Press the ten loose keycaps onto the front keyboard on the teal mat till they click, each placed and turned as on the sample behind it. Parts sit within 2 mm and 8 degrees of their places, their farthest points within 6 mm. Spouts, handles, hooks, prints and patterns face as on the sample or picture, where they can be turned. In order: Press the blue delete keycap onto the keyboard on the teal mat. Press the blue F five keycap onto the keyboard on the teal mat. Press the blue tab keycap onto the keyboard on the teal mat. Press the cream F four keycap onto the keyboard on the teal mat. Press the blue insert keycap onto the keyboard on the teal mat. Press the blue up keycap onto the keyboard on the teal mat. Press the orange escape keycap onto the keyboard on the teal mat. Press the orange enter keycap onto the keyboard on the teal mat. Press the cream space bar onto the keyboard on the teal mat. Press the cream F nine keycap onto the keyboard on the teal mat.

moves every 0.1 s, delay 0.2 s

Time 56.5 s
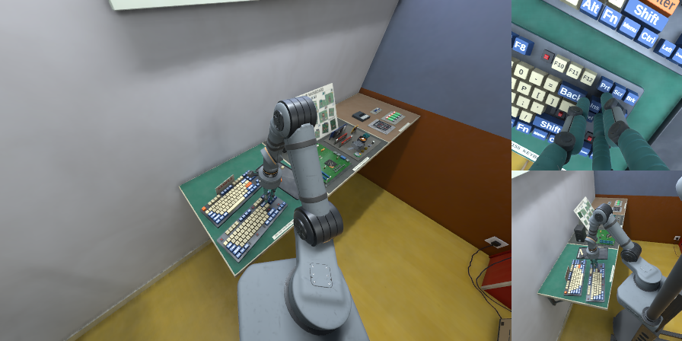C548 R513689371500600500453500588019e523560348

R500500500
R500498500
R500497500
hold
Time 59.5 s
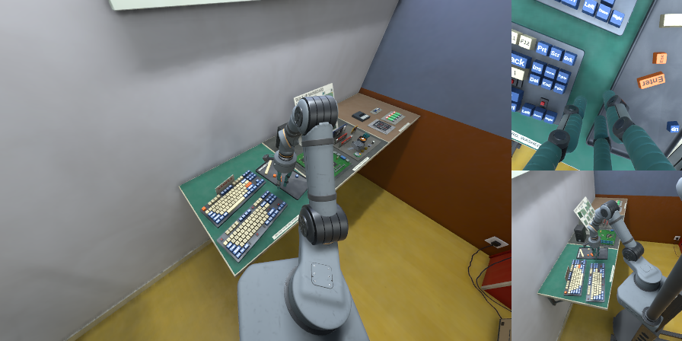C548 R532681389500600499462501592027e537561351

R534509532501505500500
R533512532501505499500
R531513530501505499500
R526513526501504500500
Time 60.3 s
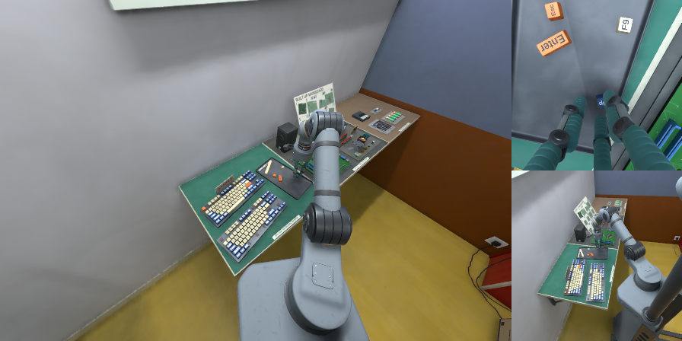C549 R556690413499600499475501597027e553579365

hold
hold
hold
R499503501500501500500
R499507502
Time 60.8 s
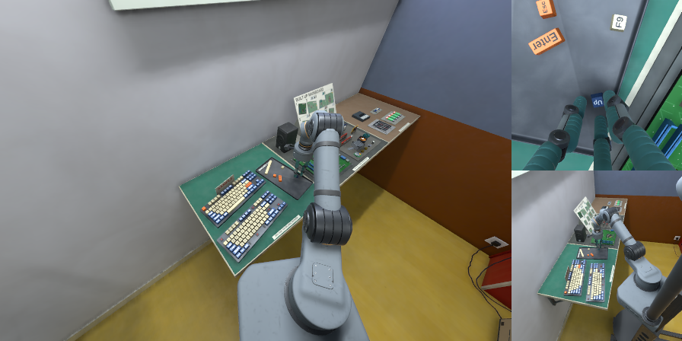C548 R557690414500600500475500597027e554581366

R499508502
R500507501
R500504500
hold
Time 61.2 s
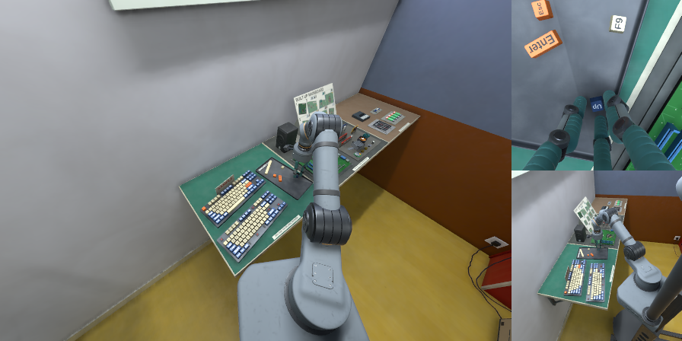C549 R557692415500600500476500597027e554583367

hold
R500500500500500500487
hold
hold
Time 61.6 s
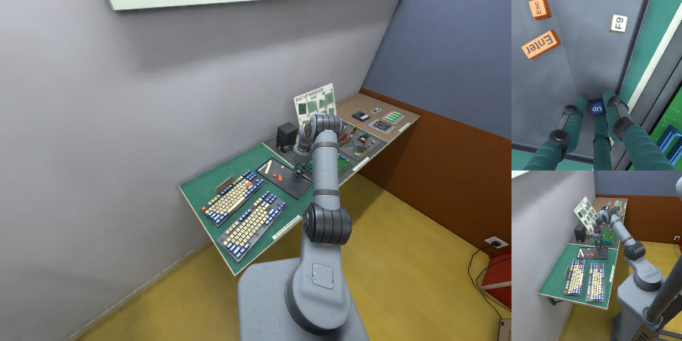C548 R557693415500600500476500597027e554583367

hold
hold
hold
hold
hold
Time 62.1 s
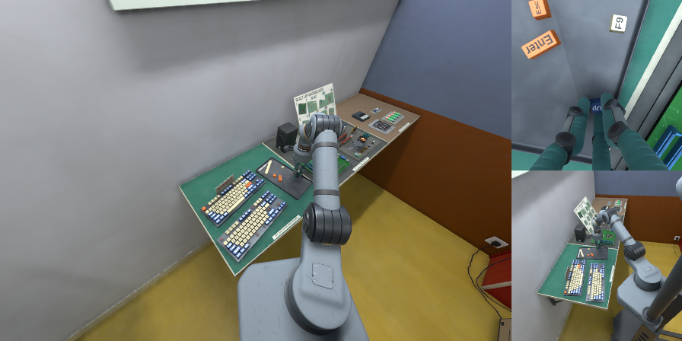C548 R557694415500600500476500597018e554583367

R500494500
R500488499500499500500
R499483497500496500500
R497481494500491500500
R493483489499484500500
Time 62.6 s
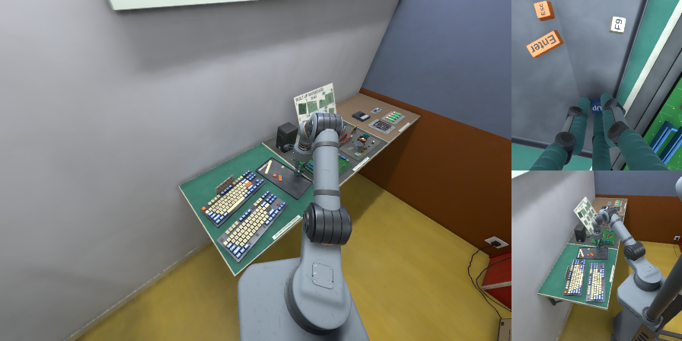C549 R557690414500600500474500597018e554581366

R490487485499476500500
R488490481500470500500
R487492478500466500500
R486496477499465500500
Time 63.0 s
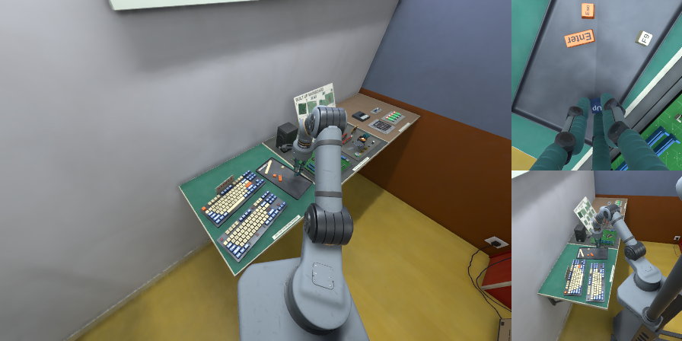C549 R554683409500600500448500585018e552574362

R486499477499464500500
R486500477499464500500
R487500477499465500500
R486500477499465500500
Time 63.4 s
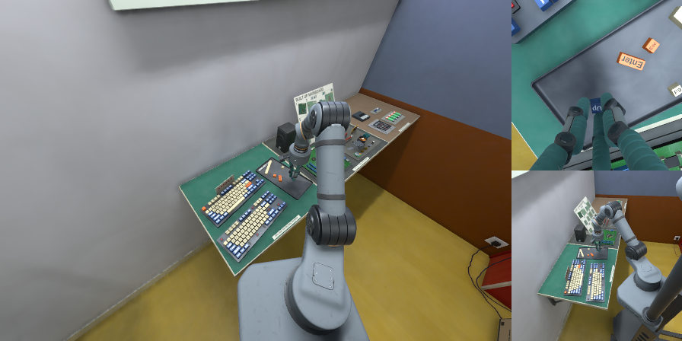C549 R548681399500600501411500546018e550567356

R486500477499464500500
R486501478499464500500
R486501478499464501500
R487500477499465501500
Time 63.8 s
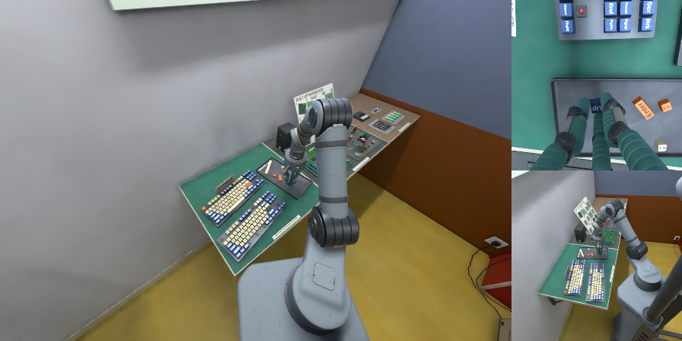C548 R542681389500600501400501493018e547562351

R487500477499465500500e497495487
R486500477500464500500
R487501477499464500500
R486503478499465500500
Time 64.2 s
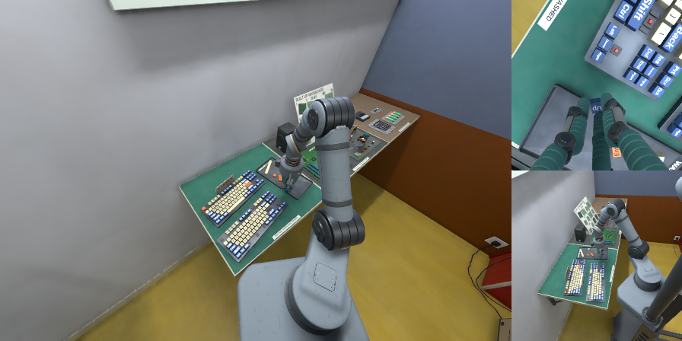C548 R536681379500600500419501442018e545559345

R486505478499465500500
R488506480499467500500
R490507482500472501500
R492506487500480501500
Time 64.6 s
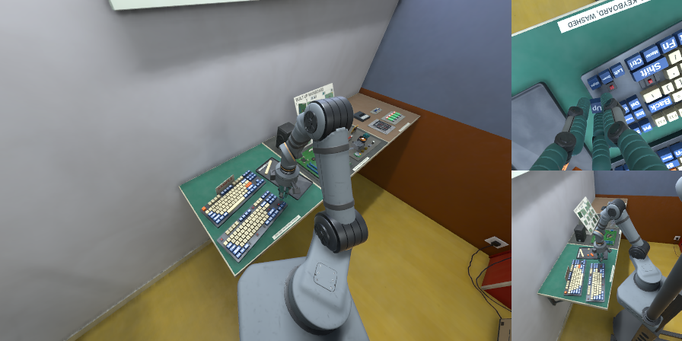C549 R530683369501600500460500408018e541557341

R495505492499487500500
hold
R499501499500499500500
hold
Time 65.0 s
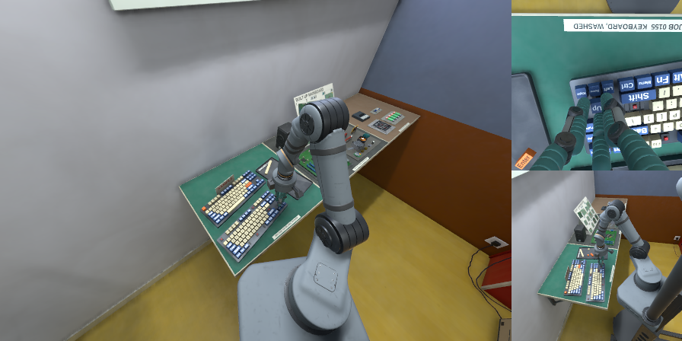C548 R527685365500600500487500401018e539558340

hold
R500502501
R500505502500501500500
R500506502
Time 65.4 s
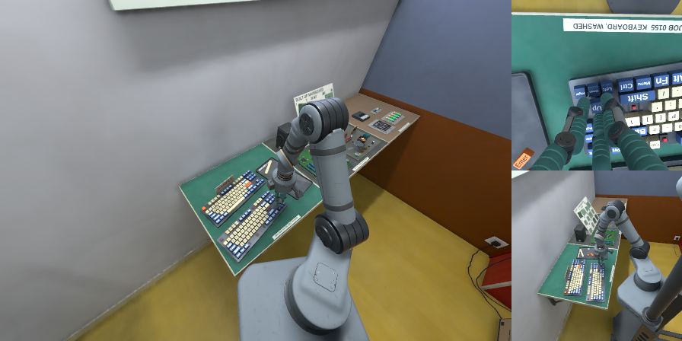C548 R527685364500600500487500401018e538558340

R500506501
R500505500
R500503500
R500502500
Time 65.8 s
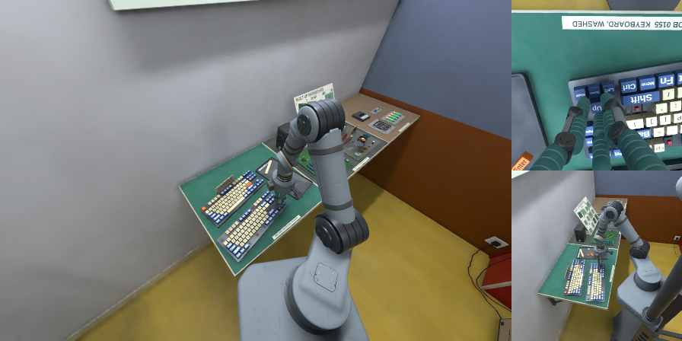C548 R527688365500600500486500401018e538559342

hold
hold
hold
R500500500500500500510
R500500500500500500505
